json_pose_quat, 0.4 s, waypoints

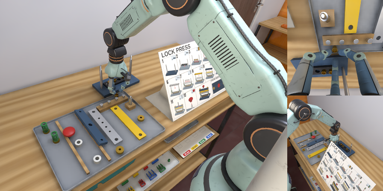R 571 59 56, 0 0 -100, 52 86 0, 22, tips 0 -19 147, 17 9 147, -16 9 147. Base. Camera -29 428 612, 57 -52 -64, -61 -79 9
{"arm": {"position": [0.571, 0.059, 0.056], "rotation": [0.000, -0.267, -0.964, -0.002], "gripper": 0.022, "thumb": [0.000, -0.019, 0.147], "index": [0.017, 0.009, 0.147], "middle": [-0.016, 0.009, 0.147]}, "base": [0.000, 0.000, 0.000]}

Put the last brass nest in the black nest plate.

{"arm": {"position": [0.572, 0.058, 0.029], "rotation": [-0.001, -0.267, -0.964, 0.002], "index": [0.016, 0.009, 0.147]}}
